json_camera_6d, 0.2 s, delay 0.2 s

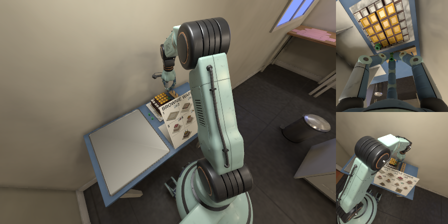R 4 -165 784, 1 60 80, 24 -78 58, 9, tips 0 -13 146, 10 6 146, -11 6 146. Base. Camera 700, 0 -60 -80
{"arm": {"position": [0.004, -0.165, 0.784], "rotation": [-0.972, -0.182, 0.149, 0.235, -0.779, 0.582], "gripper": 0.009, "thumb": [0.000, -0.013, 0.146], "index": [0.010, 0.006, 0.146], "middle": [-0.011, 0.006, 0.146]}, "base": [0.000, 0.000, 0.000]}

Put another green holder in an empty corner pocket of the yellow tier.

{"arm": {"position": [-0.035, -0.161, 0.809], "rotation": [-0.962, -0.218, 0.163, 0.272, -0.769, 0.579], "gripper": 0.000, "thumb": [0.000, -0.010, 0.144], "index": [0.005, 0.004, 0.144], "middle": [-0.006, 0.003, 0.144]}, "base": [0.000, 0.000, 0.000]}
